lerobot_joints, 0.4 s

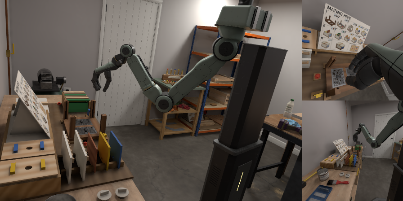R joints -41 31 110 2 -104 -1, 525 418 342, 0 1 -100, 73 68 0, 22, tips 20 35 149, 27 77 150, 5 76 150, -16 77 146. Torso joints 825. Base. Camera -567 950 679, 73 -61 -29, -60 -79 15
{"j1.pos": -40.8, "j2.pos": 30.8, "j3.pos": 110.0, "j4.pos": 1.7, "j5.pos": -103.7, "j6.pos": -1.1, "grip.pos": 19, "thumb_x.pos": 19.7, "thumb_y.pos": 35.2, "thumb_z.pos": 148.6, "index_x.pos": 26.9, "index_y.pos": 76.6, "index_z.pos": 150.2, "middle_x.pos": 5.0, "middle_y.pos": 76.4, "middle_z.pos": 149.8, "ring_x.pos": -16.2, "ring_y.pos": 77.4, "ring_z.pos": 145.6, "t1.pos": 825.4, "forward.pos": 0.0, "left.pos": 0.0, "turn_left.pos": 0.0}

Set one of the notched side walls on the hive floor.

{"j1.pos": -40.7, "j2.pos": 30.8, "j3.pos": 110.0, "j4.pos": 2.0, "j5.pos": -103.7, "j6.pos": -1.4, "grip.pos": 19, "thumb_x.pos": 19.6, "thumb_y.pos": 35.6, "thumb_z.pos": 148.3, "index_x.pos": 26.9, "index_y.pos": 76.1, "index_z.pos": 150.3, "middle_x.pos": 5.0, "middle_y.pos": 76.4, "middle_z.pos": 149.9, "ring_x.pos": -16.2, "ring_y.pos": 77.6, "ring_z.pos": 145.7, "t1.pos": 825.4, "forward.pos": 0.0, "left.pos": 0.0, "turn_left.pos": 11.9}
